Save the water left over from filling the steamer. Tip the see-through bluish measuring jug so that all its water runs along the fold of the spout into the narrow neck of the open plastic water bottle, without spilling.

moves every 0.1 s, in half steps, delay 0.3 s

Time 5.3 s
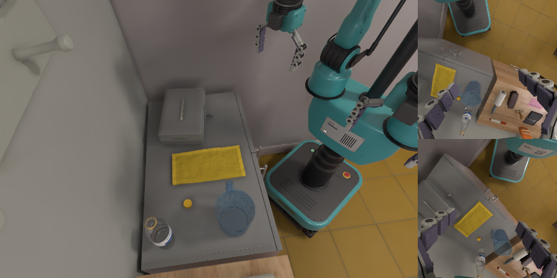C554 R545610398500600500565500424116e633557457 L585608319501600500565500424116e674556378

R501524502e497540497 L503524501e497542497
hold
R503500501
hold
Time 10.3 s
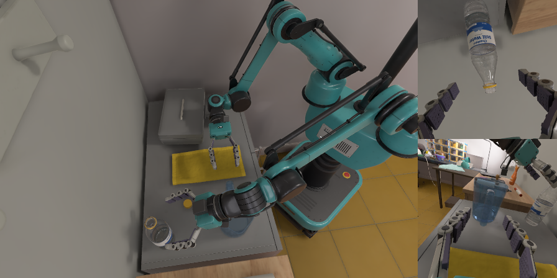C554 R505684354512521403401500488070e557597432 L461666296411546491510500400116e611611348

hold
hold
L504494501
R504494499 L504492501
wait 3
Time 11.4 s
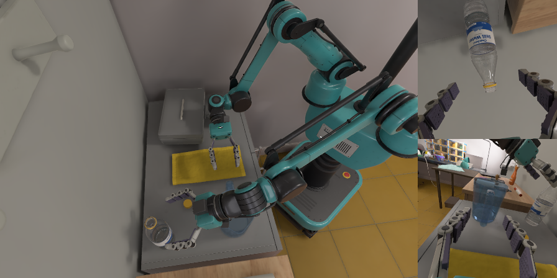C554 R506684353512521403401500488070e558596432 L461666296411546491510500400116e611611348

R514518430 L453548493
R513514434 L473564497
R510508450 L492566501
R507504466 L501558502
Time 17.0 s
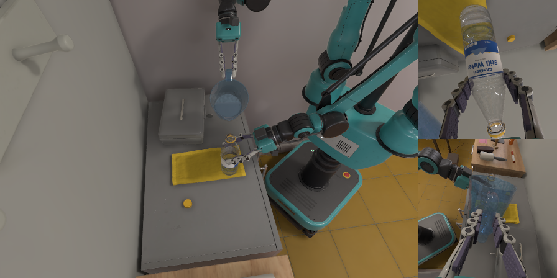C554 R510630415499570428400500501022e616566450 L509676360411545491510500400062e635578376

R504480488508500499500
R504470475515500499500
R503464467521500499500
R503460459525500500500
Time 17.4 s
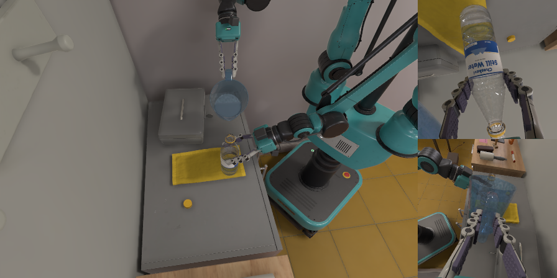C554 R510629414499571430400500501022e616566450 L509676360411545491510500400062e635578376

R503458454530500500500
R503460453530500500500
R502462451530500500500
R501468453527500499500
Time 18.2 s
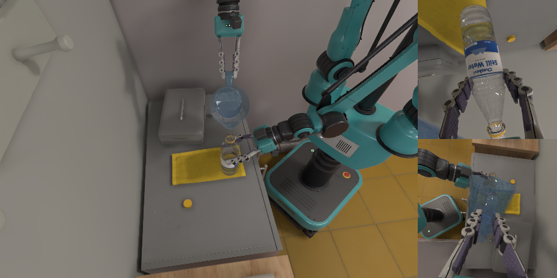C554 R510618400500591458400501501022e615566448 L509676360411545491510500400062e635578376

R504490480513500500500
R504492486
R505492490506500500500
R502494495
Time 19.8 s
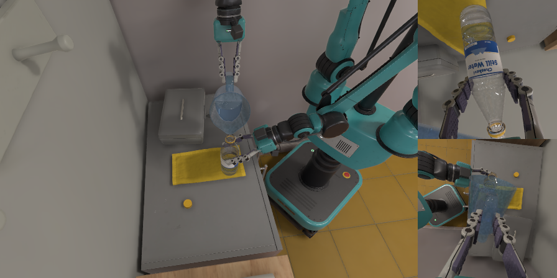C554 R510616393501596471400501502022e610566446 L509676360411545491510500400062e635578376

hold
hold
hold
hold
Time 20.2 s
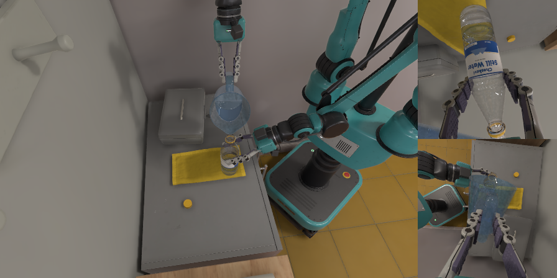C554 R510616393501596471400501502022e610566446 L509676360411545491510500400062e635578376

hold
hold
hold
hold
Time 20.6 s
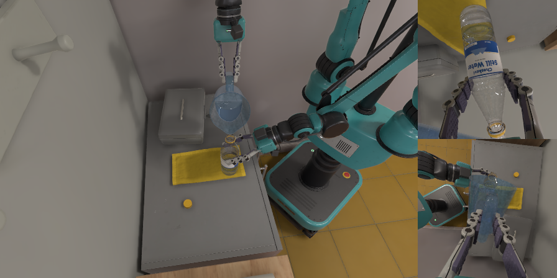C554 R510616393501596471400501502022e610566446 L509676360411545491510500400062e635578376

hold
hold
hold
hold
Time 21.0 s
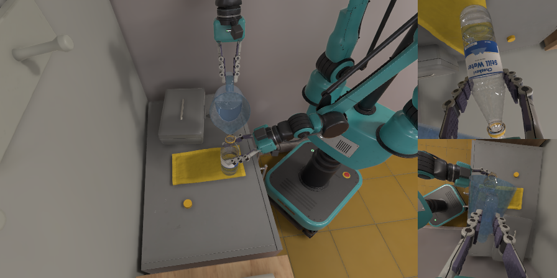C554 R510616393501596471400501502022e610566446 L509676360411545491510500400062e635578376

hold
hold
hold
hold
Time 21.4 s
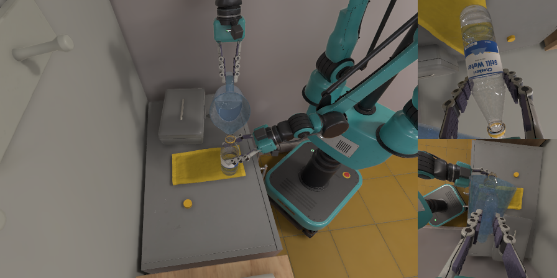C554 R510616393501596471400501502022e610566446 L509676360411545491510500400062e635578376

hold
hold
hold
hold
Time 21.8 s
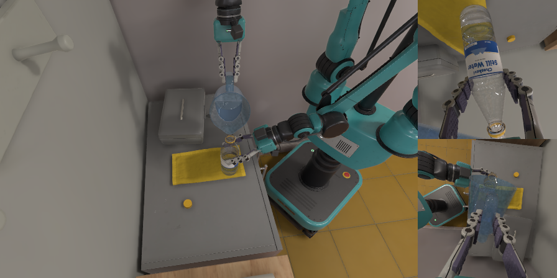C554 R510616393501596471400501502022e610566446 L509676360411545491510500400062e635578376

hold
hold
hold
hold
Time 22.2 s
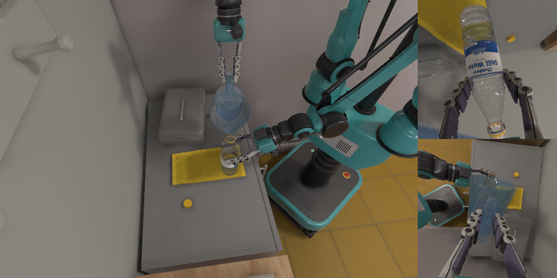C554 R510616393501596471400501502022e610566446 L509676360411545491510500400062e635578376

hold
hold
hold
hold
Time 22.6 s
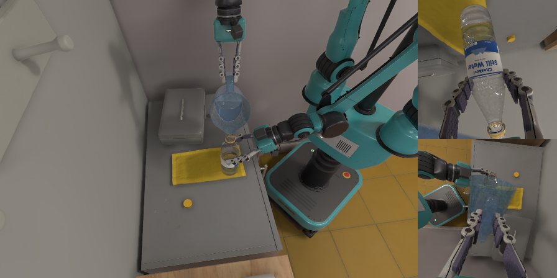C554 R510616393501596471400501502022e610566446 L509676360411545491510500400062e635578376

hold
hold
hold
hold
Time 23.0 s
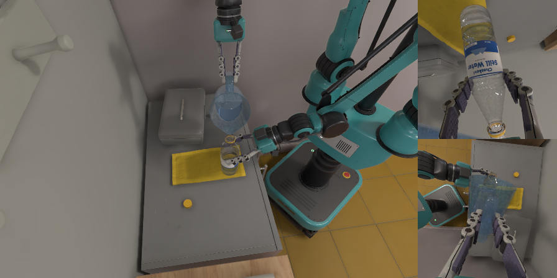C554 R510616393501596471400501502022e610566446 L509676360411545491510500400062e635578376

hold
hold
hold
hold
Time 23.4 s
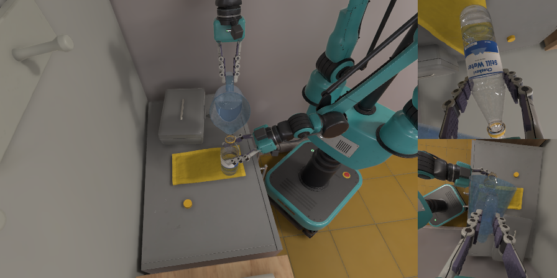C554 R510616393501596471400501502022e610566446 L509676360411545491510500400062e635578376

hold
hold
hold
hold
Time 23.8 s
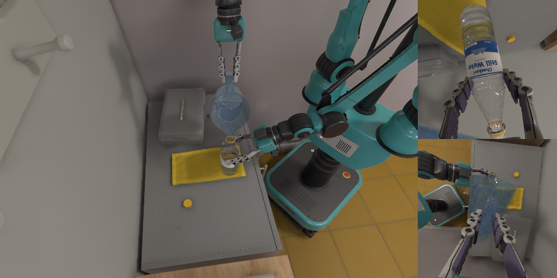C554 R510616393501596471400501502022e610566446 L509676360411545491510500400062e635578376

hold
hold
hold
hold
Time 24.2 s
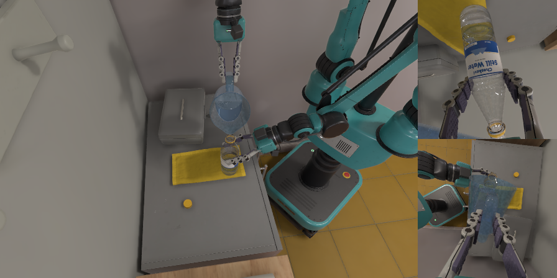C554 R510616393501596471400501502022e610566446 L509676360411545491510500400062e635578376

hold
hold
hold
hold
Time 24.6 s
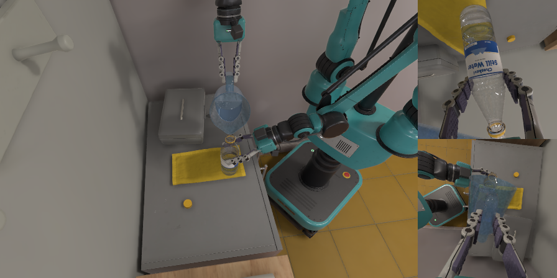C554 R510616393501596471400501502022e610566446 L509676360411545491510500400062e635578376

hold
hold
hold
hold
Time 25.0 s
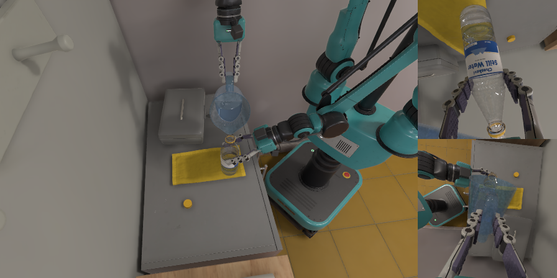C554 R510616393501596471400501502022e610566446 L509676360411545491510500400062e635578376

hold
hold
hold
hold
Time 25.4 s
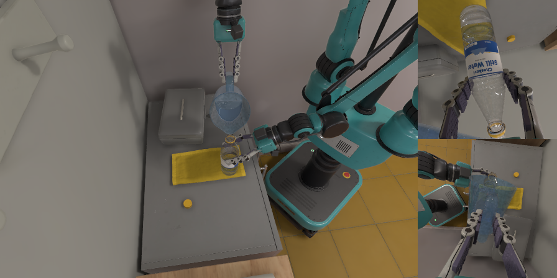C554 R510616393501596471400501502022e610566446 L509676360411545491510500400062e635578376

hold
hold
hold
hold
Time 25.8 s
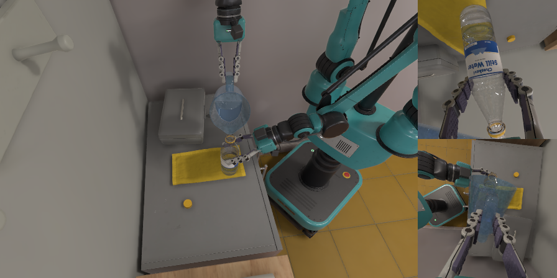C554 R510616393501596471400501502022e610566446 L509676360411545491510500400062e635578376

hold
hold
hold
hold
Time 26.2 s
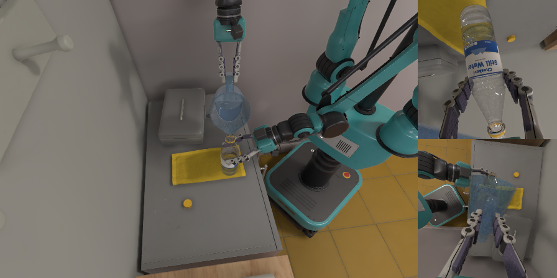C554 R510616393501596471400501502022e610566446 L509676360411545491510500400062e635578376

hold
hold
hold
hold
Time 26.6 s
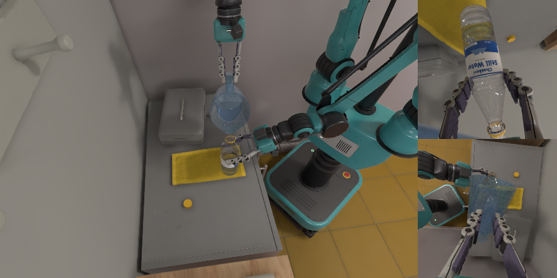C554 R510616393501596471400501502022e610566446 L509676360411545491510500400062e635578376

hold
hold
hold
hold
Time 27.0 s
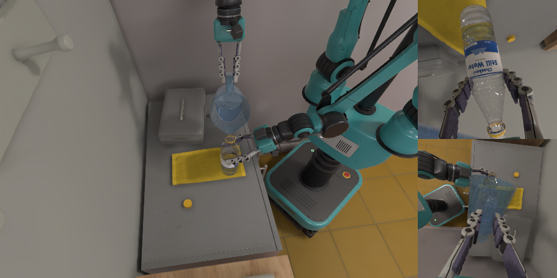C554 R510616393501596471400501502022e610566446 L509676360411545491510500400062e635578376

hold
hold
hold
R506490494507500502500
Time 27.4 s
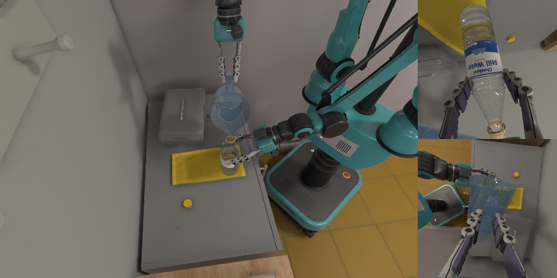C554 R510616393501596471400501502022e610566446 L509676360411545491510500400062e635578376

R505484485513500502500
R507478477520500502500
R505476471522500501500
R503476471522500501500
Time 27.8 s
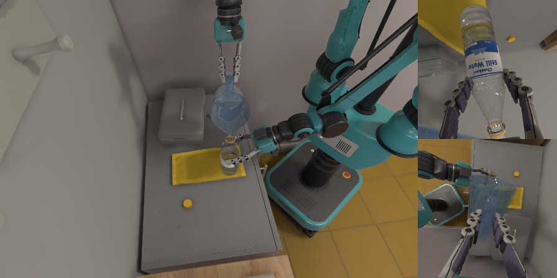C554 R510615392500597475400501502022e610567445 L509676360411545491510500400062e635578376

R503478471521500499500
R504482475517500500500
R504484480515500499500
R504488488
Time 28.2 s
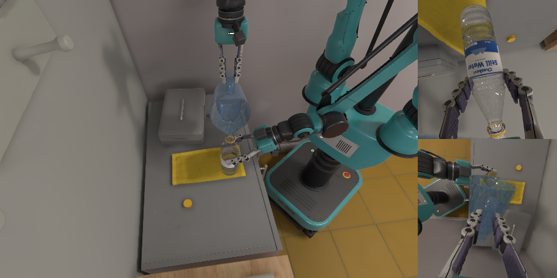C554 R510612388500599488400500502022e605568441 L509676360411545491510500400062e635578376

R504492492506500500500
R502494495
R502492495504500501500
hold
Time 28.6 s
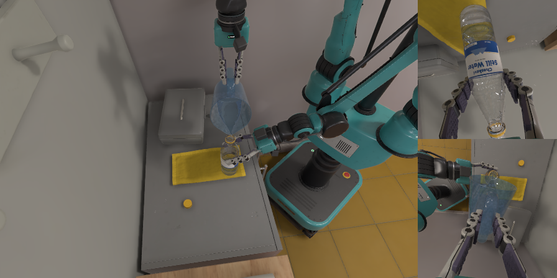C554 R510610385500600496400501502022e601569438 L509676360411545491510500400062e635578376

R504494494504500501500
R505494496
R504494494
R504494494504500499500
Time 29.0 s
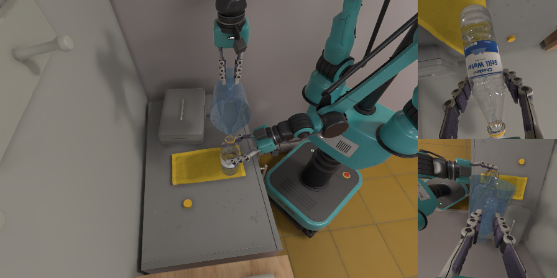C554 R510610384500600498400500502022e600569437 L509676360411545491510500400062e635578376

R502492495
R502492495504500501500
R503494497504500501500
R505494496
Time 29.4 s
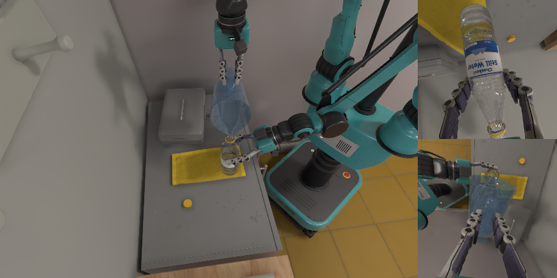C554 R510609383501600499400501502022e599570436 L509676360411545491510500400062e635578376

R504494494504500501500
R504492494
R504494492504500501500
R504494494
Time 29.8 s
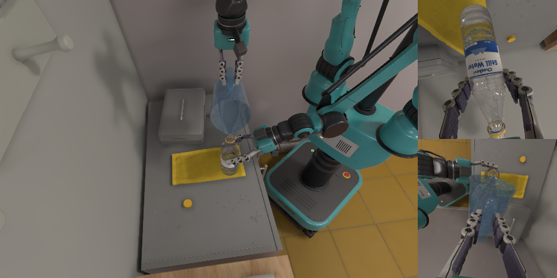C554 R510609382501600502400500502022e598570435 L509676360411545491510500400062e635578376

R504492494504500501500
R502492495
R504492494504500499500
R504494494504500499500
